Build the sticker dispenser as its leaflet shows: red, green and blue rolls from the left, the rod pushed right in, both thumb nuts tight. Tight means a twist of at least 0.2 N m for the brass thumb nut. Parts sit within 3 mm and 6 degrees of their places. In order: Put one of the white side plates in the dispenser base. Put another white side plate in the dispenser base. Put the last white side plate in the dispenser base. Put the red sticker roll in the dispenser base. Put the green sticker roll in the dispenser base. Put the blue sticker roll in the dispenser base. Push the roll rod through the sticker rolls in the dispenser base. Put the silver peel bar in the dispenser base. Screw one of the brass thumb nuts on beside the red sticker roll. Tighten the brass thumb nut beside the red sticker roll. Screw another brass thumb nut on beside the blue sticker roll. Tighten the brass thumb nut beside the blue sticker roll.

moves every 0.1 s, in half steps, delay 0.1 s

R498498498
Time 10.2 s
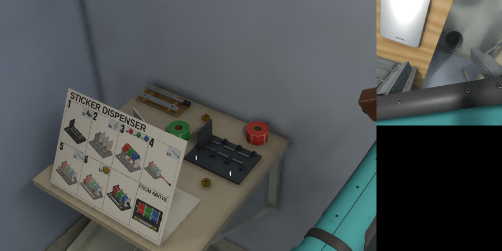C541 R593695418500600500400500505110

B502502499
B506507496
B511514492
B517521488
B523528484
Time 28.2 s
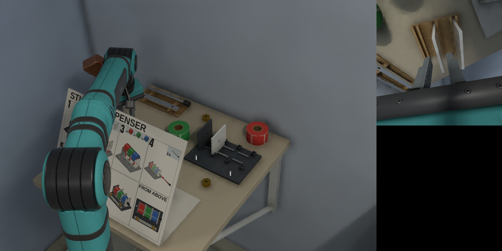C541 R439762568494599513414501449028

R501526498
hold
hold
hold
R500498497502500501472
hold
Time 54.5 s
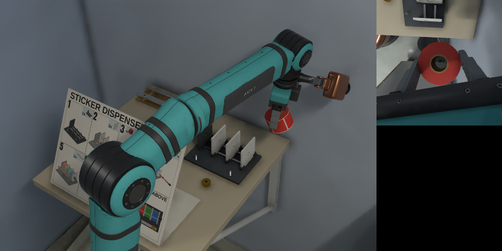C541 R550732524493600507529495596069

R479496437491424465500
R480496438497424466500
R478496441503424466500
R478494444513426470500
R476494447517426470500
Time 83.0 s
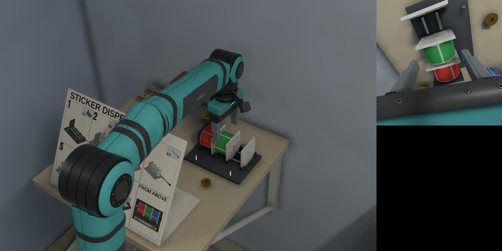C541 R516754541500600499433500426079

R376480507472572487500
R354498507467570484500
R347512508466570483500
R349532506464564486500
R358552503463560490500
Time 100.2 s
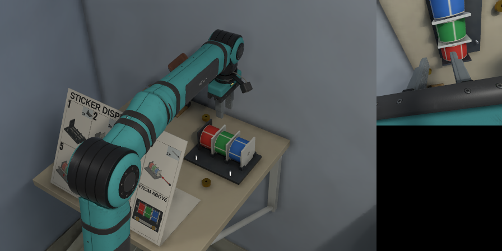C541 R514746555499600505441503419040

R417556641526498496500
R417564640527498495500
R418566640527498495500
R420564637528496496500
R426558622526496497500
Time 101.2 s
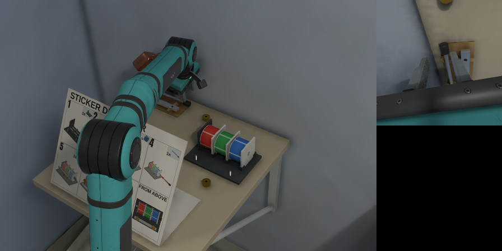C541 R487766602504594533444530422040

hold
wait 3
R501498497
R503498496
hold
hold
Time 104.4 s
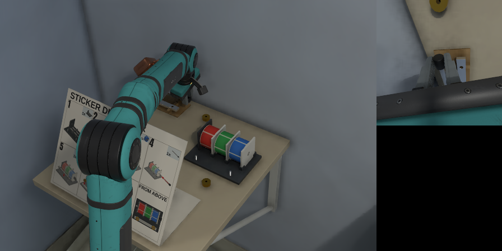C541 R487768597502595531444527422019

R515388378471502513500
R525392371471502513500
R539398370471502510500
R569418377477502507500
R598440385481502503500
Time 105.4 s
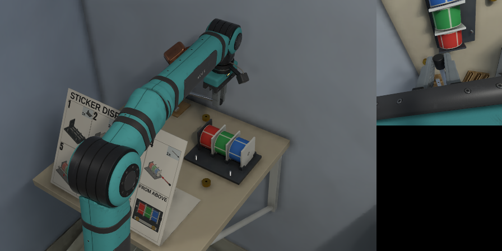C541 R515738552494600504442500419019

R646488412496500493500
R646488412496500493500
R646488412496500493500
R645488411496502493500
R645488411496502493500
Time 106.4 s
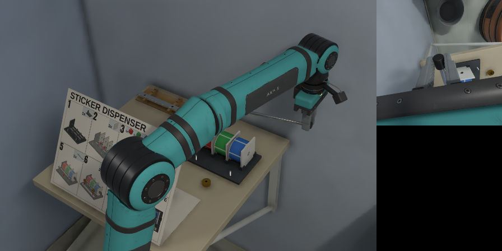C541 R571734519501600499442500419019

R530596430507500510500
R478626447512500516500
R448634461513500518500
R440622470514502517500
R445604477512502516500
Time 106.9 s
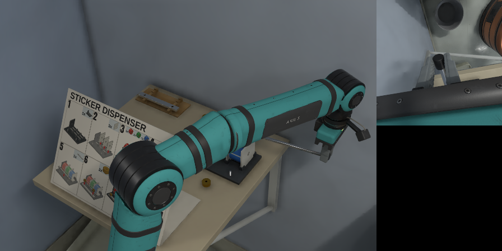C541 R581753503494600504442500419019

R459576484509500513500
R471550488
R483524493503500505500
hold
hold
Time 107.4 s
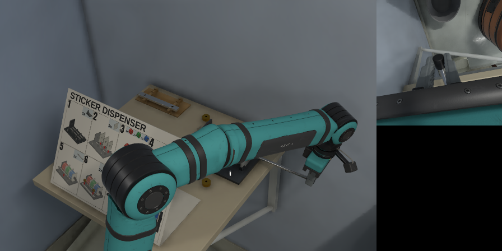C541 R573770500486599510441500419019

hold
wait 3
R496496500
R494496501
hold
hold
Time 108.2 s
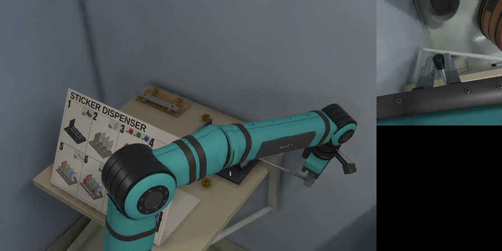C541 R573770500486598510441499419019

hold
R495496502
R492496506
R484496509
R481496511
R481496511
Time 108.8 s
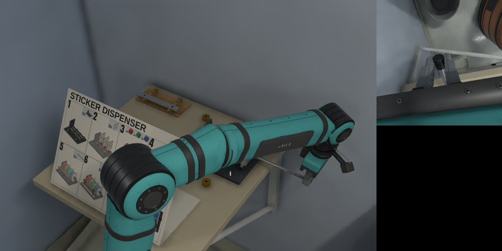C541 R571770501486598510441499419019

R484496509
R490496507
hold
hold
hold
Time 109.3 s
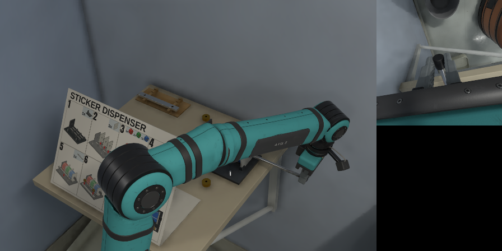C541 R569770503486598510441499419019

R487496506
R476496515
R457496527
R446496537
R438496543
R434496545
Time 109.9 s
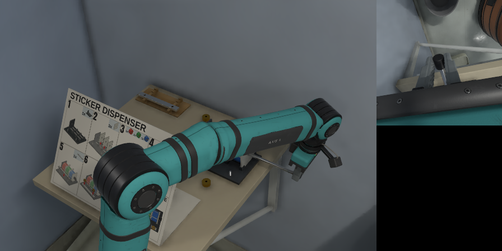C541 R564770506486599510441499419019

R433496545
R433496546
R433496545
R435496545
R435496545
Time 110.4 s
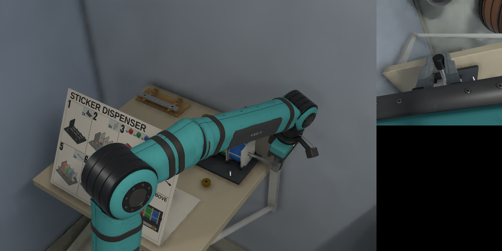C541 R551770516486599509441499419019

R438496543
R448496534
R458496528
R468496521
R471496518
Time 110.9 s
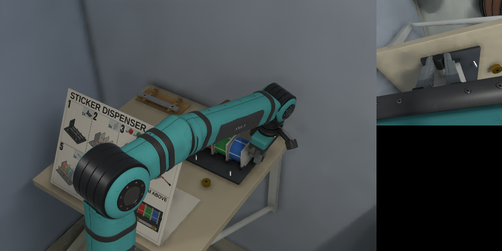C541 R539770524486599510441499419019

R478496514
R483496510
hold
R493498503
hold
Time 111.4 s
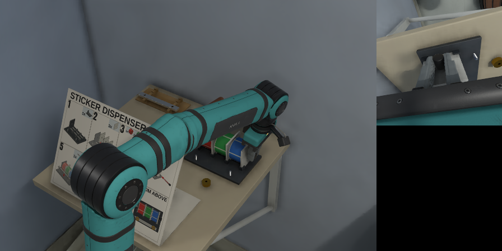C541 R535770527486599510441499419019

hold
hold
R497496499502500499513
hold
hold
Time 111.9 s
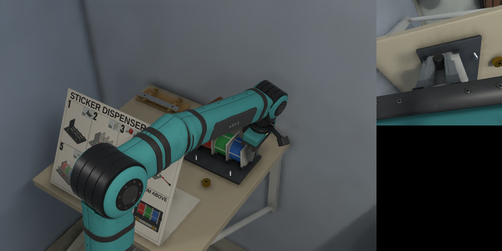C541 R535770528486598510441500419027

hold
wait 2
R499488498
R501474497
R504450494
R506428493499500498500
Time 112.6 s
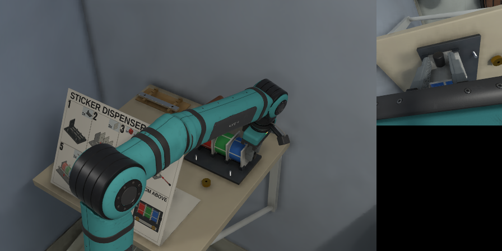C541 R535767527486598510441500419032

R505404496496500495500
R495392504494500492500
R467404533491500489500
R436428566493500490504
R411460594493500490500
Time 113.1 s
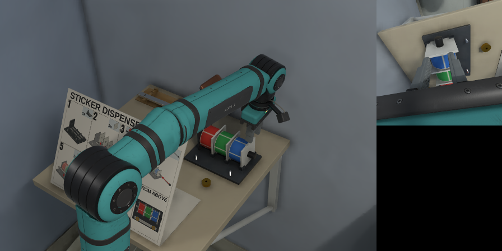C541 R534749529490599507441500419035

R397480608
R391492612497500495500
R389496615497500495500
R389498614497500495500
R388498615
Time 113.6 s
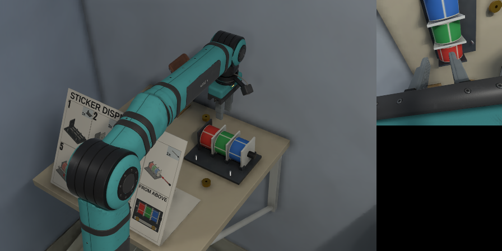C541 R513746552496600503441500419036

R389498615498498497500
R389500615498500497500
R391508614498500497500
R391520614
R395536611499500498500
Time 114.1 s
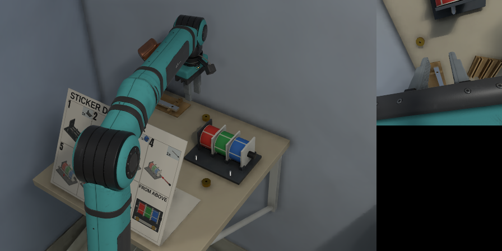C541 R490746576499600500441500419036

R398552608
R402564603
R407572596
R419566582
R433558570
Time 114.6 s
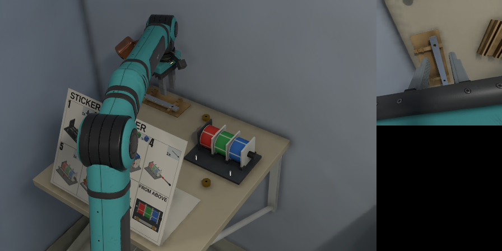C541 R470758598500600499441499419036

R453540550
R467528532
R485514516
hold
hold
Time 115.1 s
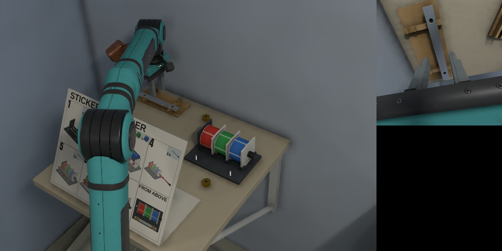C541 R461765607500600500441500419036

hold
hold
hold
R502496496
R504496495
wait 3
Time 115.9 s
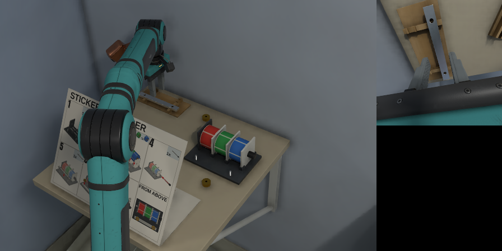C541 R462766607500600500441500419036

R500508497
R500518497
R500536497
R500546497500498500500
R502546499
R500536497
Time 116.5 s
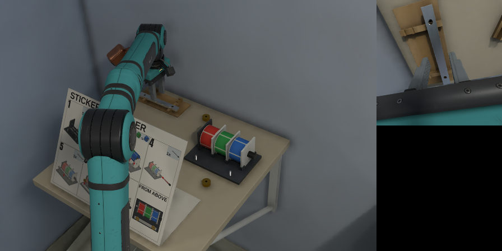C541 R461769607500600500441500419036

R500522497
hold
hold
hold
hold
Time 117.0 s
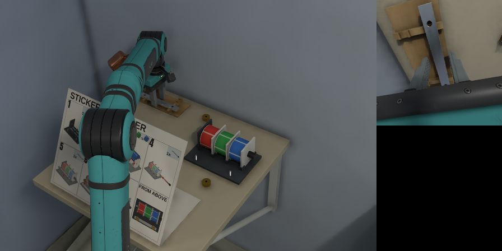C541 R461776607500600500442500419036

R502496499500500500464
hold
hold
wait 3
R500486497
R501474492
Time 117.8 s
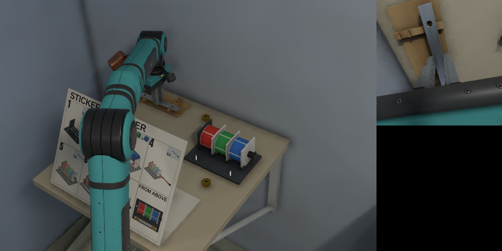C541 R462776607500600500442500419017

R503462473
R505458449
R510456414
R512460383
R515460359
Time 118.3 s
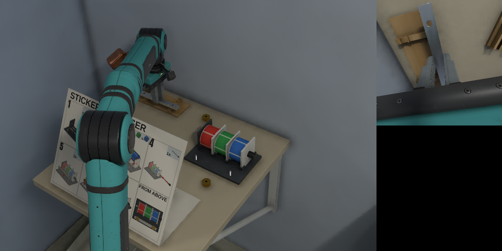C541 R462770600500600500442500419017

R513460346
R514460340
R517462341
R530468342
R545476346
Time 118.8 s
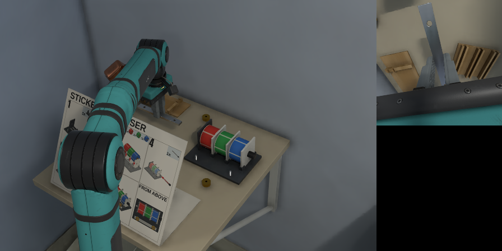C541 R465762570500600500442500419017

R568488354498502501500
R588500365497502502500
R606510376494502502500
R615516382494500502500
R619520387
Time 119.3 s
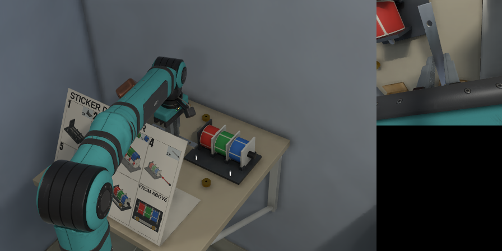C541 R479760541498600500441499419017

R615520392496500501500
R603516403496500501500
R587514418
R565510440
R545506459497500500500
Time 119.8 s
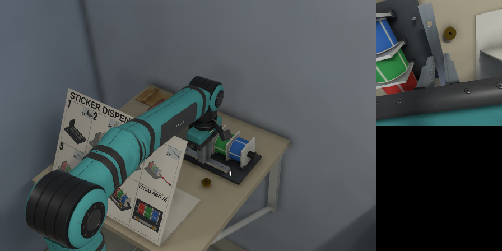C541 R501765520496600497441496419017

R526502477
hold
hold
hold
hold
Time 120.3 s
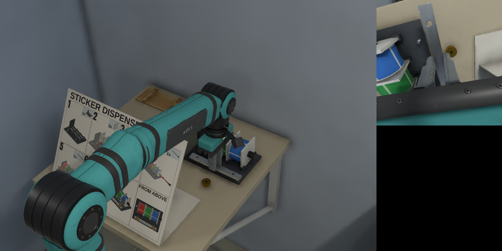C541 R507766515497600496441495419017

hold
hold
R497498500
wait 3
R499500508
R496502518
R494506533
R494508546
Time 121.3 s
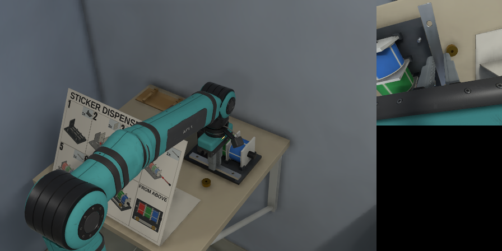C541 R507766516497600496441495419017

R495512551
R493514549
R496516532
R497518517
R498516504
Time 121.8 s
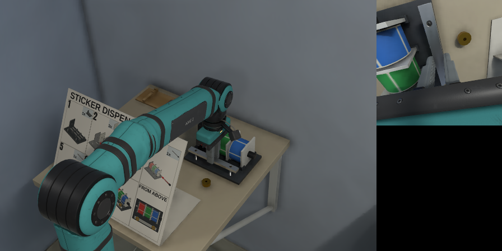C541 R506769525497600496441494419017

R497514500
hold
hold
hold
R499498498
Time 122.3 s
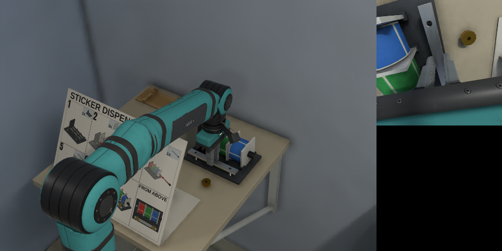C541 R505772526496600496441495419017

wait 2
R499502498
R499508498
R499516498
R499522498
R499522498
R499518498
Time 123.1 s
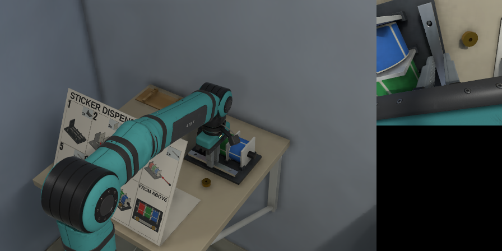C541 R505774526497600496441495419017

hold
hold
hold
hold
R500500500500500500510
hold
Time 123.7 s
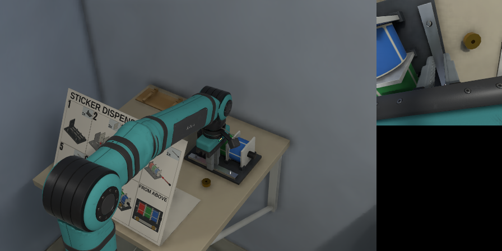C541 R505777526497600496441495419017

hold
R499498498
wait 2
R499486498
R499470498
R499442498
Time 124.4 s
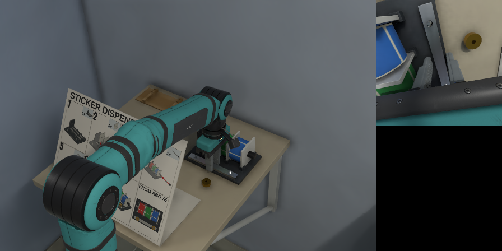C541 R506777526497600496441495419027

R499418498502500499500
R498388501503500498500
R496368508507500495519
R480368537507500495500
R461384569505498497500
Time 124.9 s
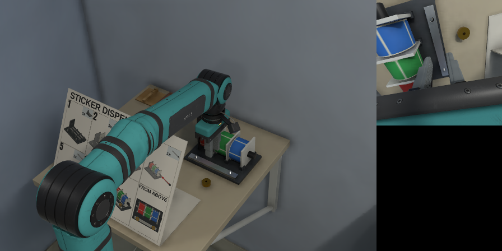C541 R506763526497600497441496419027

R441424606503496498500
R426460631
R420490644502496499500
R424508650500496500500
R449532647500496500500
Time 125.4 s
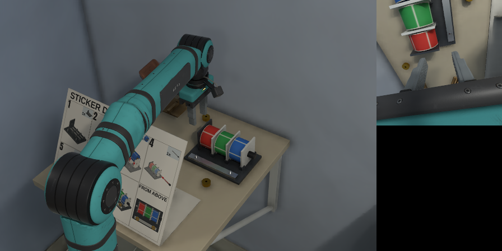C541 R494744547500600500443500418046

R481558642501496502500
R523586625501496502500
R553602607
R565602584
R563590566502498499500
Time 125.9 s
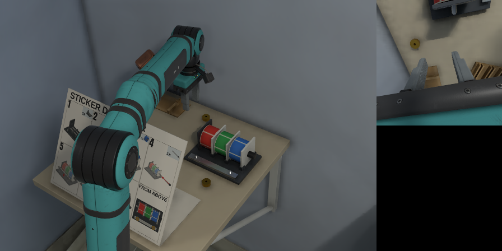C541 R492756575500600499445499416046

R548566548
R532544531502498499500
R517522515
R508508505
R503502501
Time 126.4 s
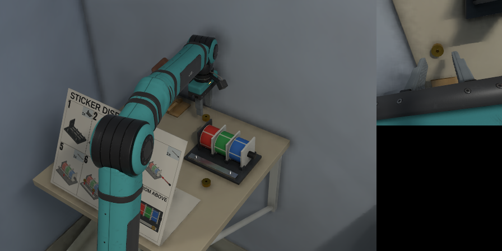C541 R501770585500600500446500416046

hold
hold
hold
R501506497
R502514496
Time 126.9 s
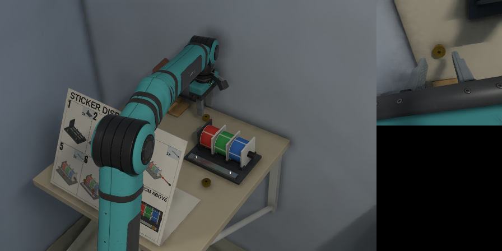C541 R502770585500600500446500416046

R502530496
R502540496
R501540497
R501532497
R501516497
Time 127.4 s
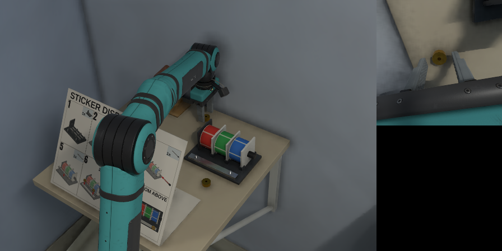C541 R502778585500600500446500416046

R501506497
hold
hold
R499498498500500500460
R499498498500500500460
R499498498500500500460
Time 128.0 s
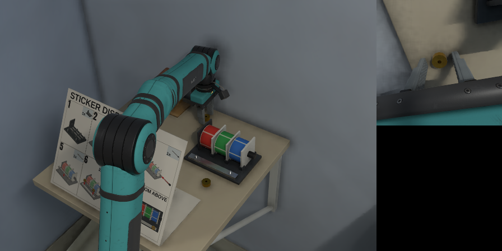C541 R502779585500600500446500416040

hold
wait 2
R499486498
R496472498
R479456492
R455444486
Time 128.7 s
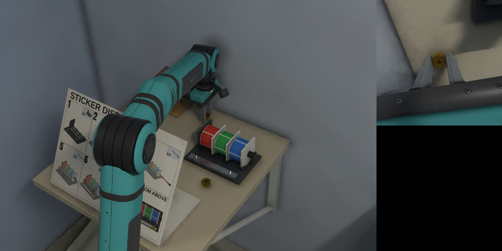C541 R502777585500600500446500416025

R422436474500498500500
R397432457500494500500
R389438426500480500500
R401450395501462502500
R431466364501444502500
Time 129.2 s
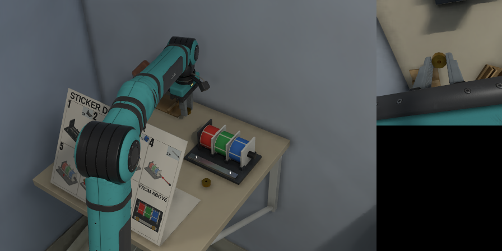C541 R485765577501600500451500413025

R463482346499434503500
R506492340498438501500
R541498348498448501500
R567498373498466500500
R577500402
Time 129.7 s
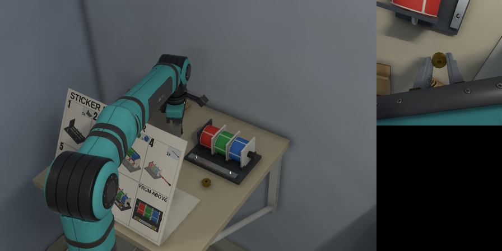C541 R482762547500600501491501400025

R568500433
R550500456
R529498475
hold
R504498496
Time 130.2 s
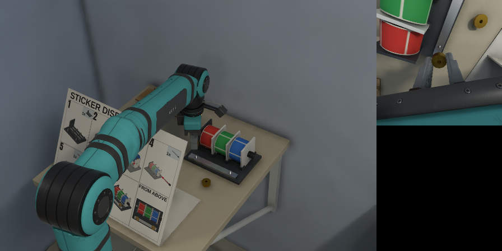C541 R493762535499600500495500400025

hold
hold
R500506498
R500518498
R502534500
R502542500
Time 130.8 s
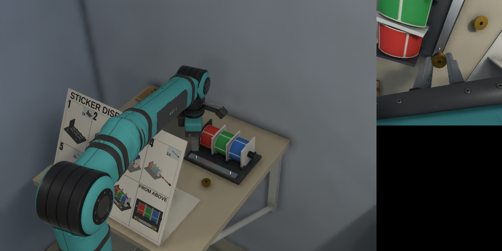C541 R493764535500600500495500400025

R500540498
R500532498
R498524498
R500516498
hold
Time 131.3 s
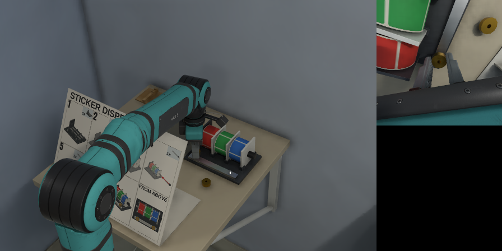C541 R493772535500600500495500400025

R500502498
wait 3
R500500498
R500504498
hold
hold
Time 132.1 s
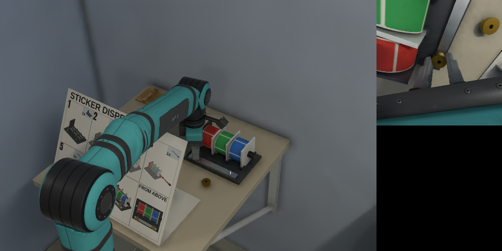C541 R493773535500600500495500400026

hold
hold
R500500498500508500500
R500500498500544500500
R500500498500586500500
R500500498500618500500
